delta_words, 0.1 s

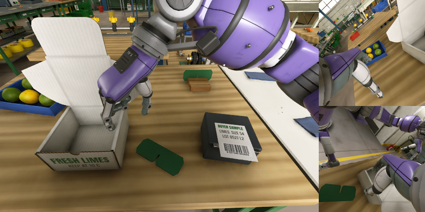R -64 212 208, -6 99 9, -82 1 -57, 40, tips 15 10 124, 15 87 126, 6 44 74, -10 40 66. L -468 165 187, 0 100 0, -5 0 -100, 96, tips 15 12 123, 21 -106 124, 4 -106 125, -13 -107 122. Base. Head -12 41. Camera 358, 0 66 76, 100 0 0

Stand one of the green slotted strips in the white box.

R right 60 down 8 near 16 tipnear 3 ccw 14 tipright 2 open 1t500499500i500500500m500500500r500500499 L right 0 E501500
